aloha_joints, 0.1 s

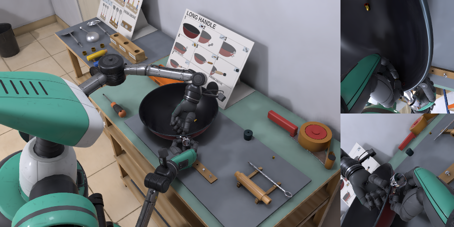R joints 26 12 -40 122 5 -40 101, 519 116 73, 22 97 -13, 96 -24 -13, 0, tips 18 36 107, 19 55 108, 7 44 68, -10 42 60, -21 40 55. L joints 110 41 -95 75 129 -103 108, 514 121 75, -54 -78 -31, 20 -48 86, 0, tips 18 -36 106, 19 -55 108, 6 -44 68, -10 -42 60, -21 -40 55. Torso joints 109. Base. Camera 298 -659 952, 17 71 -68, 95 -30 -8
[1.920, 0.710, -1.658, 1.309, 2.259, -1.793, 1.892, 0.00, 0.018, -0.036, 0.106, 0.019, -0.055, 0.108, 0.006, -0.044, 0.068, -0.010, -0.042, 0.060, -0.021, -0.040, 0.055, 0.462, 0.212, -0.691, 2.122, 0.095, -0.700, 1.763, 0.00, 0.018, 0.036, 0.107, 0.019, 0.055, 0.108, 0.007, 0.044, 0.068, -0.010, 0.042, 0.060, -0.021, 0.040, 0.055, 0.109, 0.000, 0.000, 0.000]

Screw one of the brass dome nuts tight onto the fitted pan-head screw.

[1.920, 0.710, -1.658, 1.310, 2.259, -1.791, 1.893, 0.00, 0.018, -0.039, 0.105, 0.019, -0.052, 0.106, 0.006, -0.044, 0.067, -0.010, -0.042, 0.060, -0.021, -0.040, 0.055, 0.462, 0.211, -0.691, 2.121, 0.094, -0.701, 1.763, 0.00, 0.019, 0.038, 0.106, 0.019, 0.052, 0.107, 0.007, 0.044, 0.068, -0.010, 0.042, 0.060, -0.021, 0.040, 0.055, 0.109, 0.000, 0.000, -0.001]
